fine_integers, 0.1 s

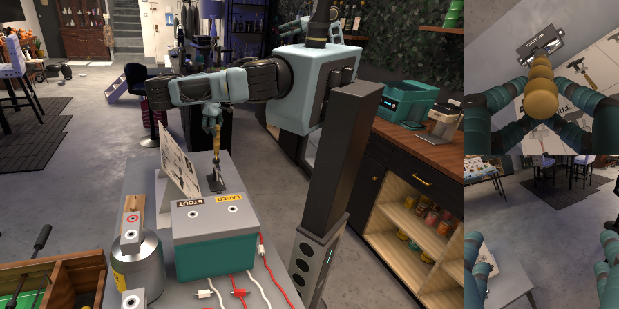R 434 -399 638, 83 44 -35, 45 -89 -7, 112, tips 19 -66 131, 19 66 131, -19 66 131, -19 -66 131. L 406 85 266, 0 0 -100, -38 92 0, 20, tips 19 18 131, 19 -19 131, -19 -5 127, -19 6 127. Base. Camera -353 790 735, 59 -65 -49, -72 -69 4
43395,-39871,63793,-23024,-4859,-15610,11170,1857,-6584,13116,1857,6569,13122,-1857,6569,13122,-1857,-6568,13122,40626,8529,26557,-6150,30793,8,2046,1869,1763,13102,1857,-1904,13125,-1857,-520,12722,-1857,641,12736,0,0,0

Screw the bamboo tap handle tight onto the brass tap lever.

43352,-39908,63798,-23011,-4862,-15633,11170,1857,-6583,13116,1857,6567,13123,-1857,6567,13123,-1857,-6567,13122,40597,7272,26507,3668,31198,12,542,1869,463,12602,1857,296,12227,-1857,286,12319,-1857,-163,12335,-7,-11,-2
